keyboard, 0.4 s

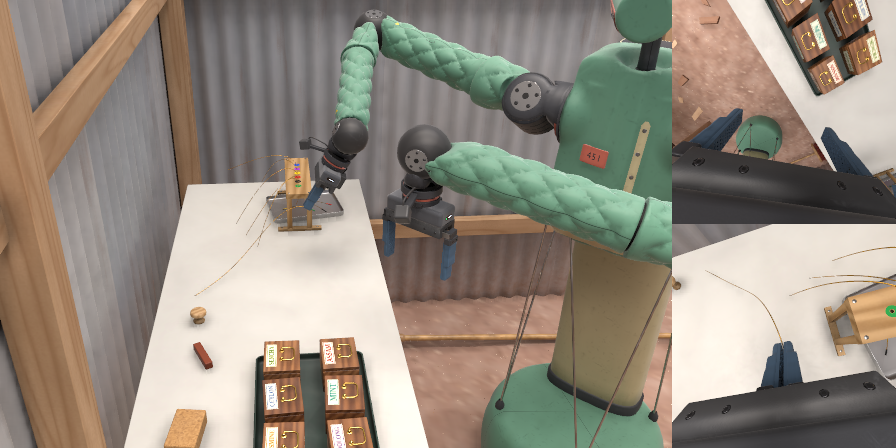R -66 801 1543, -49 87 -2, -5 0 100, 2. L 146 648 1033, 0 100 0, -76 0 65, 110. Camera 1740, 0 49 87, 100 0 0

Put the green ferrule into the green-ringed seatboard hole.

R> a43 r48 w35 k1 j15 z2
